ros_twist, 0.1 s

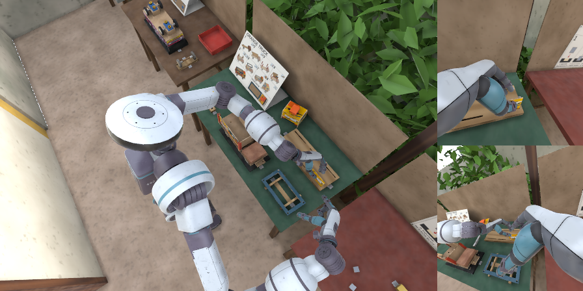R 448 -506 330, 0 76 -65, 100 0 0, 79, tips 21 -10 153, 22 125 154, 8 54 93. L 648 -376 132, 1 -63 -78, -100 0 -2, 28, tips 21 -34 153, 30 -82 155, 5 -83 155. Base. Camera 54 -559 1574, 16 39 -91, 84 -54 -9

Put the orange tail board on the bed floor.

right_twist: {linear: {x: 0.000, y: 0.000, z: 0.000}, angular: {x: 0.00, y: 0.00, z: 0.00}}
right_gripper: {position: 0.080}
right_thumb: {thumb_x: 0.000, thumb_y: 0.000, thumb_z: 0.000}
right_index: {index_x: 0.000, index_y: 0.000, index_z: 0.000}
right_middle: {middle_x: 0.000, middle_y: 0.000, middle_z: 0.000}
left_twist: {linear: {x: 0.005, y: 0.000, z: -0.018}, angular: {x: 0.00, y: 0.00, z: 0.00}}
left_gripper: {position: 0.028}
left_thumb: {thumb_x: 0.000, thumb_y: 0.000, thumb_z: 0.000}
left_index: {index_x: 0.000, index_y: 0.000, index_z: 0.000}
left_middle: {middle_x: 0.000, middle_y: 0.000, middle_z: 0.000}
cmd_vel: {linear: {x: 0.000, y: 0.000}, angular: {z: 0.00}}
